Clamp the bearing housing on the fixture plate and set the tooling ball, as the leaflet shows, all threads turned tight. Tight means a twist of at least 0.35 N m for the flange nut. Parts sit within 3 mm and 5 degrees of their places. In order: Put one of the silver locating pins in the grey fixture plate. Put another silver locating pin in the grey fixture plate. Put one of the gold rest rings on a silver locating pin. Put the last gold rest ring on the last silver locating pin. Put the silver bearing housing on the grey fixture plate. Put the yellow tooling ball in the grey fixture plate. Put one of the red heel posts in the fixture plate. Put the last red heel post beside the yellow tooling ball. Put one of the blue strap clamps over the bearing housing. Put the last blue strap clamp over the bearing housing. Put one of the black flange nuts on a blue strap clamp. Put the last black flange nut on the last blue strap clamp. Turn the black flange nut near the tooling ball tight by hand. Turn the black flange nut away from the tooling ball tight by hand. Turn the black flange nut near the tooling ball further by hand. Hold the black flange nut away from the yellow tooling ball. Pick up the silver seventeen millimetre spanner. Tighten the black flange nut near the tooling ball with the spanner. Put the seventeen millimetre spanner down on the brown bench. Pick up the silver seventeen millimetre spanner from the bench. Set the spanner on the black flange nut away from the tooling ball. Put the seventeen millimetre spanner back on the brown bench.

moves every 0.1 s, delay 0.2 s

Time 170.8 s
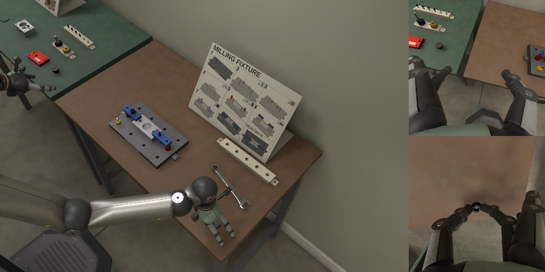C554 R501776368509600502567496426013t500483645i523590639m500514647r477586641e409720345 L339745495543564563583499445097t500558645i523401633m500444647r477398629e236692478

R472482547507499489500
R472481548506499490500i500496502
R472482548506499492500i500496502
R473484549504499495500
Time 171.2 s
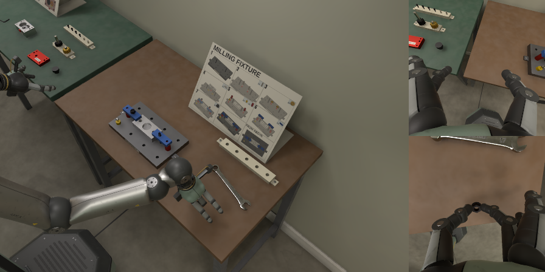C554 R491769387524596512567493427013t500483645i523589640m500514647r477585642e393726349 L338745495543564563583498445097t500558645i523401633m500444647r477398629e236692478

R473486549502498498500
R473486551500498502500
R473487551498499505500
R473488552496499508500
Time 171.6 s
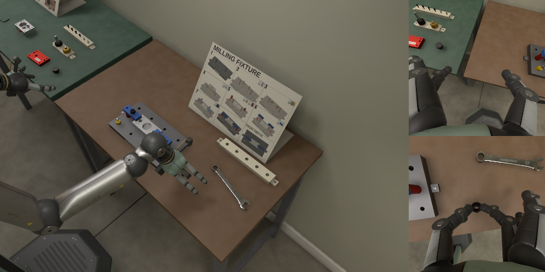C554 R478761409531593518568491428013t500483645i523585641m500514647r477585642e387728349 L338745495543564563583498445097t500558645i523401633m500444647r477398629e236692478

R473489551494499511500
R474490548494499512500
R476491544494499511500
R479493538495499509500
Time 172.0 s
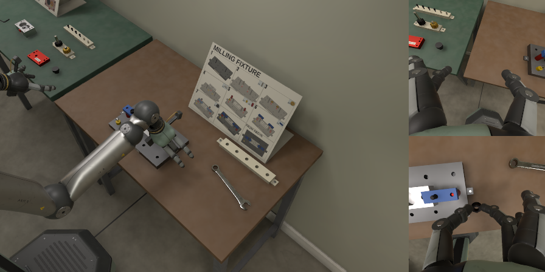C554 R466757431520597513570494429013t500483645i523585641m500514647r477584642e394724361 L338745495543564563583498445097t500558645i523401633m500444647r477398629e236692478

R484496529495499508500
R491504516495499507500
R496509507496500505500
R499509501498500503500
